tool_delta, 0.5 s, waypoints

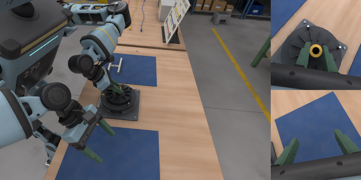R -65 474 242, 59 79 -19, -30 0 -95, 82. L -43 514 534, 63 75 21, 31 0 -95, 26. Camera 606, 4 70 72, 100 -6 0

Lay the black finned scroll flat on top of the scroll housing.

R501500499500500501500 L497500504500500499474
